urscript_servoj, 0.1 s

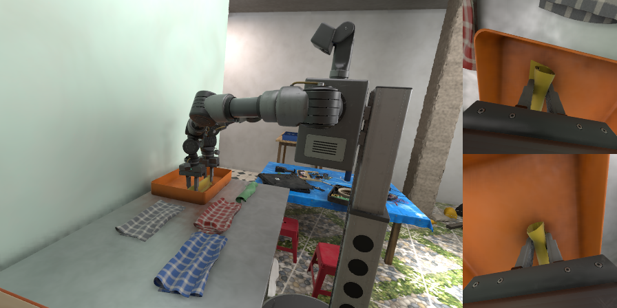R joints 86 -3 -125 48 -64 23 47, 615 -105 30, -8 -1 -100, -99 -15 8, 24. L joints 87 -1 -120 58 -64 16 71, 587 79 31, -7 -1 -100, 99 15 -8, 24. Torso joints 745. Base. Camera -19 984 452, 41 -88 -21, -89 -44 8
servoj([1.5067, -0.0439, -2.1782, 0.8391, -1.1085, 0.3974, 0.8224]) # right
rq_move(199) # right
servoj([1.5132, -0.0089, -2.0926, 1.0161, -1.1138, 0.2862, 1.2365]) # left
rq_move(200) # left
set_torso([0.745])
set_base([0.000, 0.000, 0.0000])

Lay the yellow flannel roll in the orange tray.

servoj([1.5023, -0.0305, -2.1651, 0.8577, -1.0822, 0.3536, 0.8337]) # right
rq_move(205) # right
servoj([1.5101, 0.0052, -2.0873, 1.0434, -1.0900, 0.2305, 1.2515]) # left
rq_move(205) # left
set_base([0.000, 0.000, 0.0002])
